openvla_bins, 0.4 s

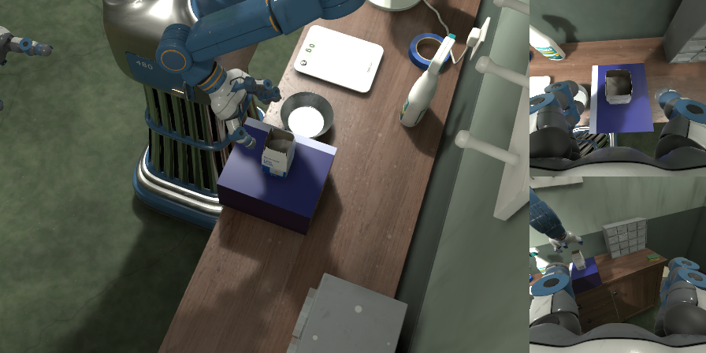R -482 -199 1105, 76 63 -19, -65 75 -14, 115, tips 0 -72 116, 15 70 117, -15 70 117. L -14 -122 1167, 68 53 50, -36 84 -40, 91, tips 0 58 116, 15 -56 118, -15 -56 117. Camera 2117, 2 -42 -91

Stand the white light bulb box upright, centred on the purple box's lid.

128 128 128 128 128 128 255 128 128 128 128 128 128 128 128 128 124 122 118 128 128 128 204 128 128 128 128 128 128 128 128 128
